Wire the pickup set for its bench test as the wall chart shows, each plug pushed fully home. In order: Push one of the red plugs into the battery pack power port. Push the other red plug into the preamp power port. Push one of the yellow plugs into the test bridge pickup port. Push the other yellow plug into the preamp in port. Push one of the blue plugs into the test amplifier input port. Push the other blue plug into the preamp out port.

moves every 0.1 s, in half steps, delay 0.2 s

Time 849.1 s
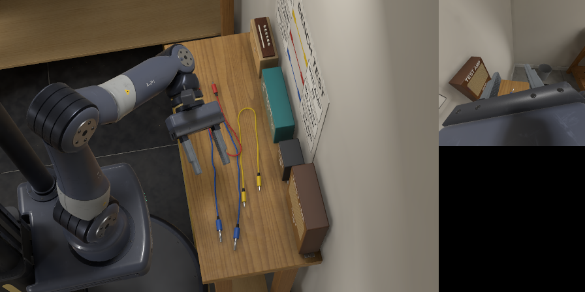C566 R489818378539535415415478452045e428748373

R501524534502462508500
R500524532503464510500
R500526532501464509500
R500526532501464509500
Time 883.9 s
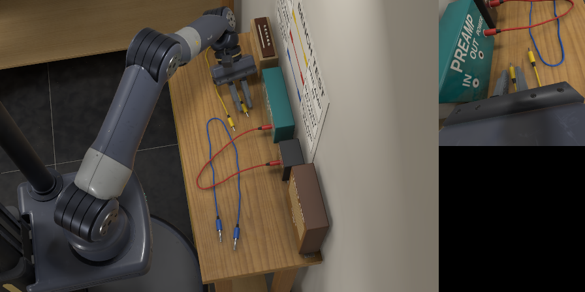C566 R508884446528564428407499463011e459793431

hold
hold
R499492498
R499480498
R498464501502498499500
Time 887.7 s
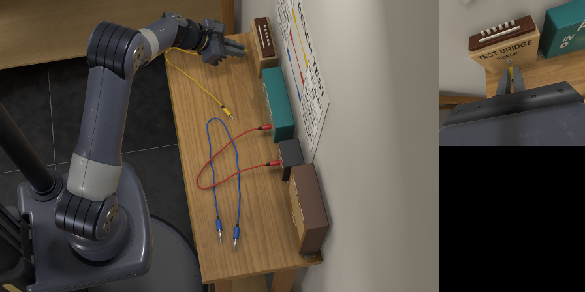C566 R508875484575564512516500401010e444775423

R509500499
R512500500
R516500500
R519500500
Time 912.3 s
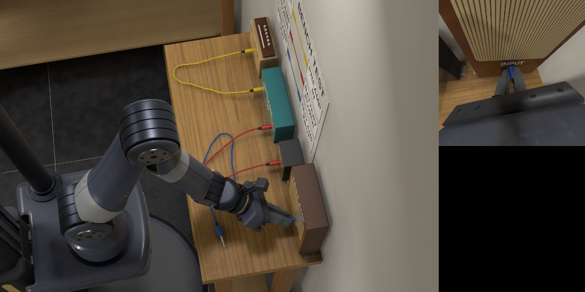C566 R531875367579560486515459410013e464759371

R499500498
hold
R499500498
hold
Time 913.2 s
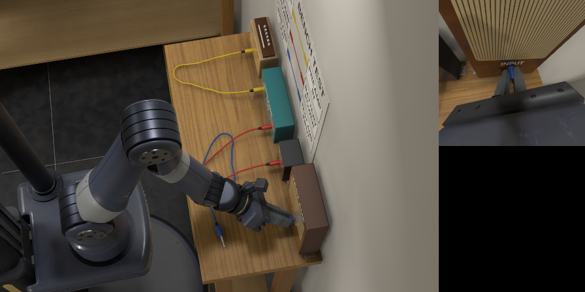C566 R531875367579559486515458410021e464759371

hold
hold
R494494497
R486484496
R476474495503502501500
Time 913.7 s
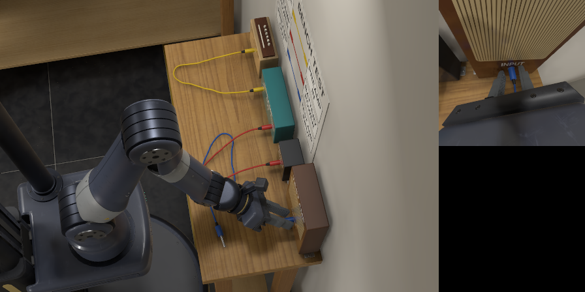C566 R531875367580559486515458410031e464759371

R467466496503504501500
R460464496503512501500
R457470498504518500500
R459482501507524500500
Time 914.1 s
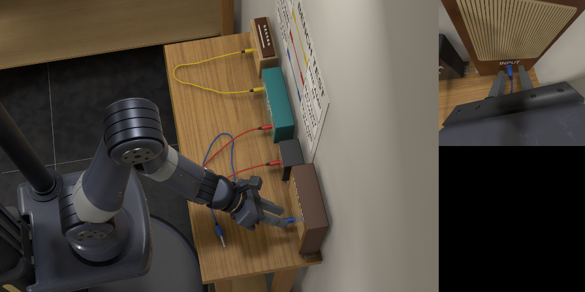C566 R526868367579559485513460409031e452753370

R463494503510528501500
R465502504512530500500
R467506503511534498500
R467508503511534498500
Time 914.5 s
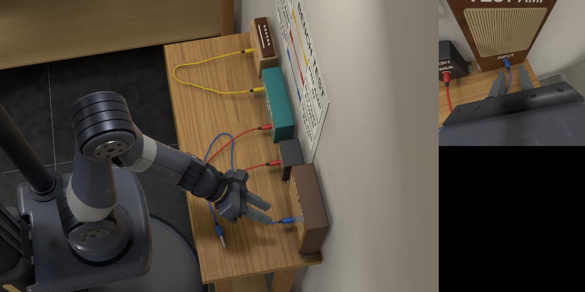C566 R517864367575561474496465406031e444751372

R467508503511534498500
R467506503511534498500
R468506505511534498500
R467506503510536497500
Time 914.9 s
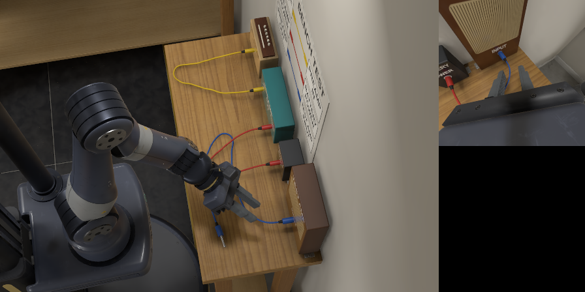C566 R510865368568562460471472408031e443751376

R467506503510534497500
R467506503509534495500
R467508503509534495500
R467508503509534495500
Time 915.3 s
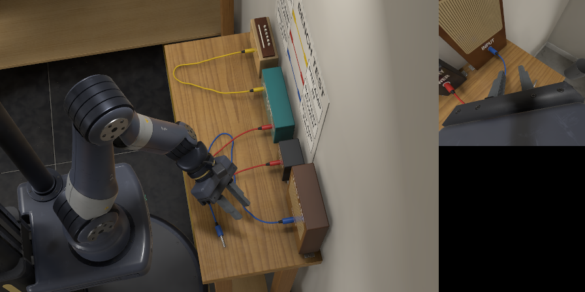C566 R503865370558563448448480417031e443752380

R468506505508534493500
R468510505508534493500
R467514503508534493500
R470520501508534493500
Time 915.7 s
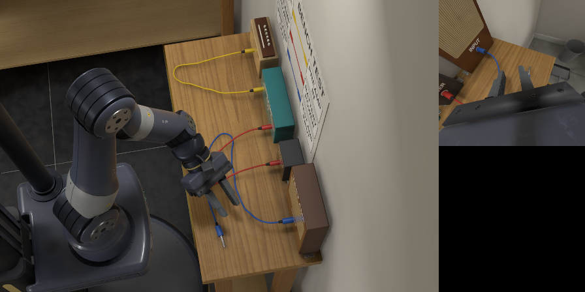C566 R496866371546563438427488433031e444753384

R473524502505534492500
R478524502505534492500
R482522501505530492500
R488518500503522494500
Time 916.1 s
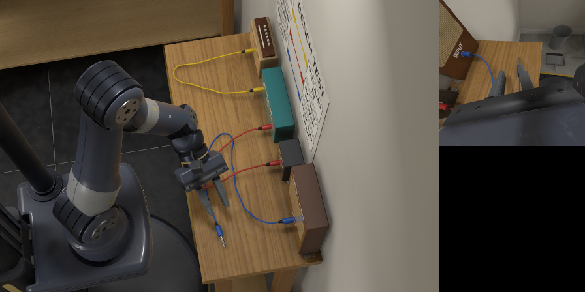C566 R490870372533564430412495453031e448756390

R493514500502514496500
R497508499502508499500
R499504498
hold
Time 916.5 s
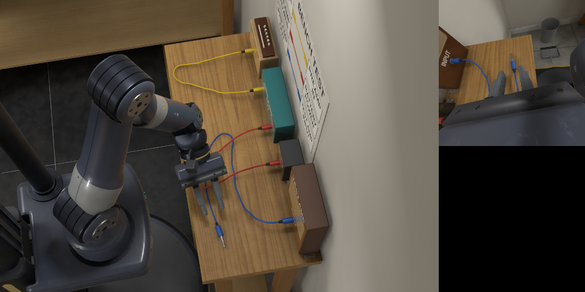C566 R487873372525564427406500467031e451758393

hold
R508510482
R512518465
R513526460
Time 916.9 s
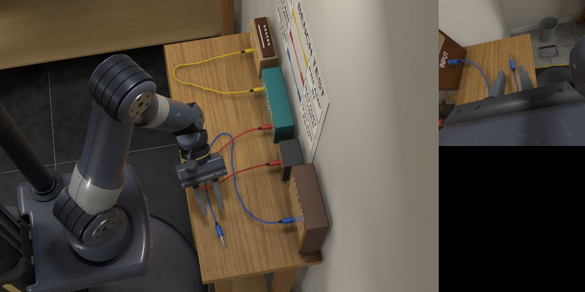C566 R488874371525564427405500468031e452758393

R511530463500498500500
R508530474
R505528485
R503524494
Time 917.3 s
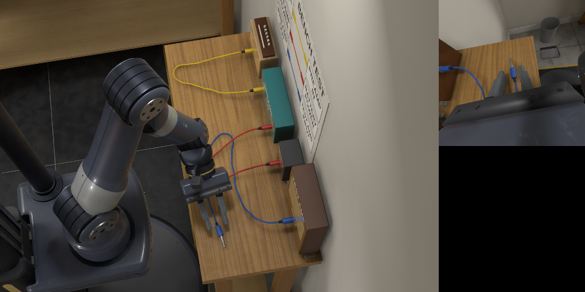C566 R490880364525564427406499467031e458761393

R500518496
R499512498
hold
hold
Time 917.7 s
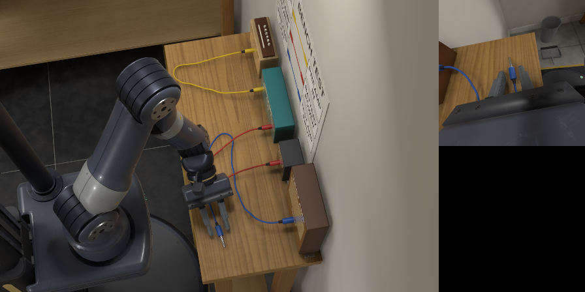C566 R490883363525564427406499467031e462764395

R499502498500500500470
hold
hold
hold
hold
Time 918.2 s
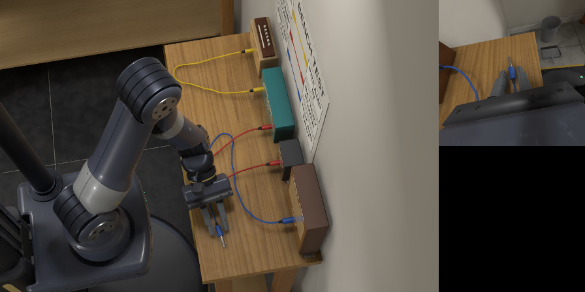C566 R490883363525564427406499467016e462764395

hold
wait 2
R486492496
R471480494
R455466499502496499500
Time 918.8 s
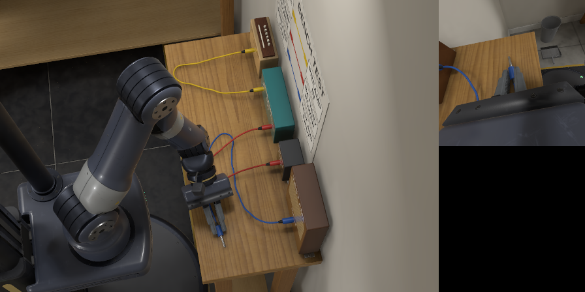C566 R489883363525564427406499467013e461763394

R447458505502492499500
R447456520500484500500
R458462534499476503500
R481474551499470503500
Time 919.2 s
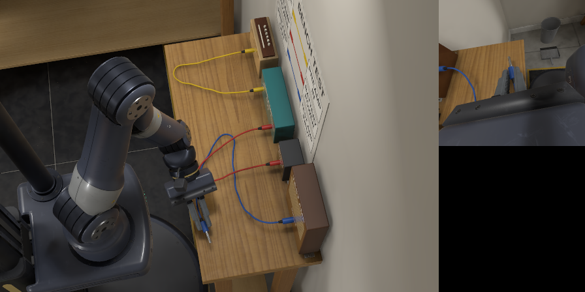C566 R479874365530564430408500461013e446755390

R504488565500466500500
R519498572500466500500
R525500574500466500500
R527502573502466499500
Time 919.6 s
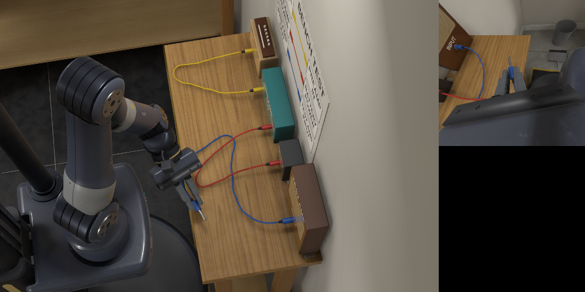C566 R479870378546564439420499440013e437753390

R528504574502464499500
R528504574501464502500
R528502574500464500500
R528502574502464499500
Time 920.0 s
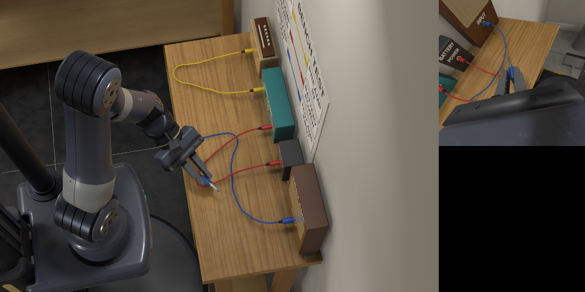C566 R485870394560565453439499421013e436754394

R527502573502464499500
R528502572500466500500
R527502573500464500500
R527502573500464500500
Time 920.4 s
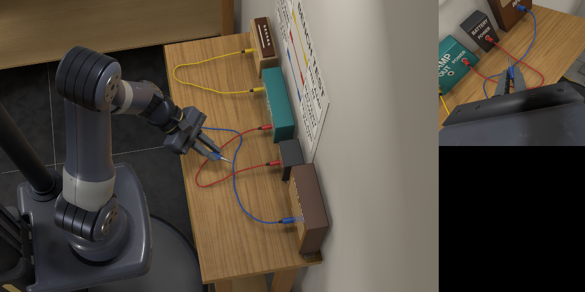C566 R491870411570565470462499408013e436756397

R528502572502464499500
R530504571503466501500
R532506567501466502500
R535510559500464500500
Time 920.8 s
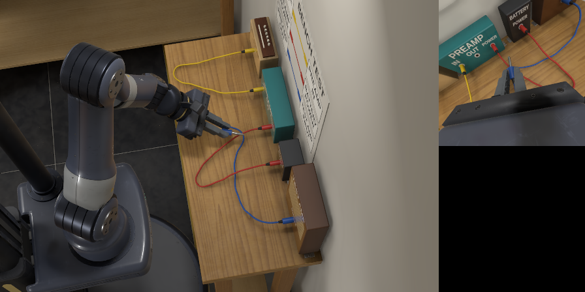C566 R498871427575565490487500401013e438757400

R536514549502466499500
R532514535502472499500
R526514524500478500500
R517510513
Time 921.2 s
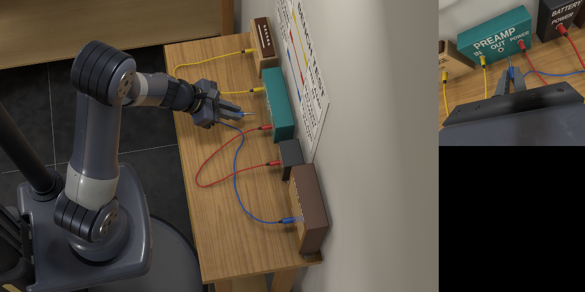C566 R505873438575565509512500401013e443759402

R511508503500496500500
R504504500
hold
hold
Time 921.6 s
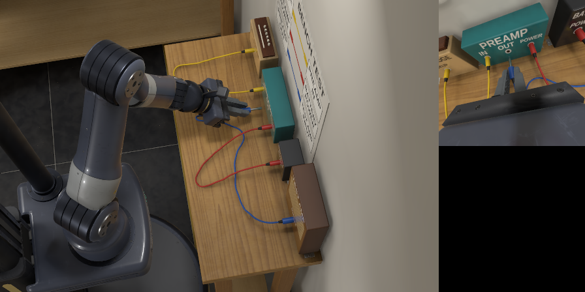C566 R508875440574566513517499402013e446761402

R501502497
hold
R505502497502502499500
R508500498501502497500
R511500498501500497500
R512500500501500497500
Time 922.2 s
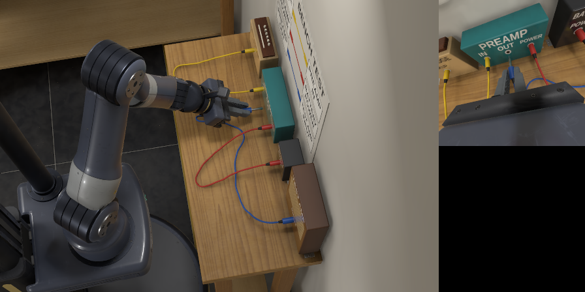C566 R509875440575565512516500401013e446761403

R509500499
R507502500
R509502499
R509502499
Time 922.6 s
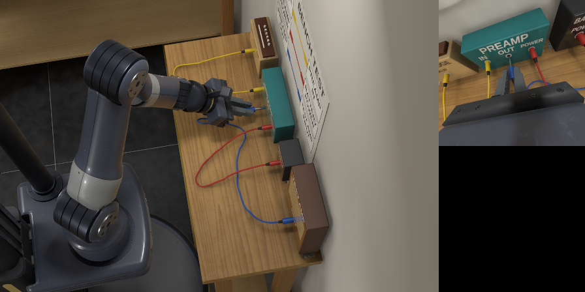C566 R511875440576564512516500401013e447761403

R512500500
R514500501
R516502500
R516502500
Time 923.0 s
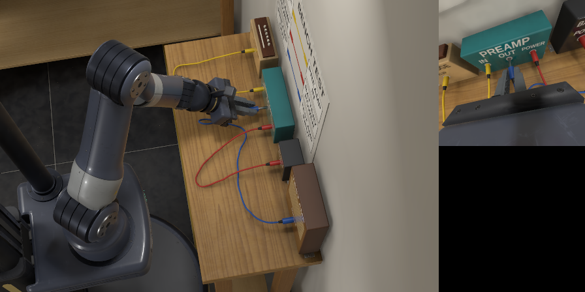C566 R514875441576564512516500401013e449762403

R520500502
R522502501
R522502501
R527502503
